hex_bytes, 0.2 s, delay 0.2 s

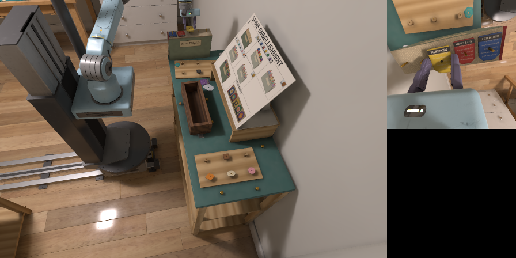R -16 680 1126, 6 94 -34, -98 -1 -18, 41. Base. Camera 1670, 3 83 55, 100 -4 0

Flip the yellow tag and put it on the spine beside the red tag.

7DC7FD86980080080082B800800800
